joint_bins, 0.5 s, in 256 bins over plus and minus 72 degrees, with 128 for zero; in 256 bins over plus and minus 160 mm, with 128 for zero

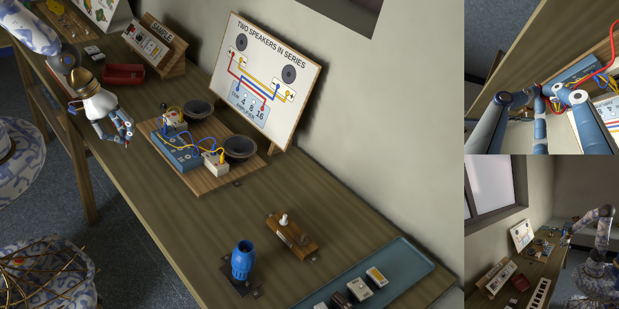R joints 0 -4 -44 143 -32 14 -10, 307 -283 134, 28 -39 -88, 95 -4 32, 8, tips 0 -12 147, 12 3 145, -11 3 145. Torso joints 500. Base. Camera -258 -992 850, 64 41 -65, 59 -80 8

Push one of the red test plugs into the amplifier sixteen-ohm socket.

107 132 95 125 184 120 68 0 128 128 128 128 128 128 128 128 128 128 128 128 128
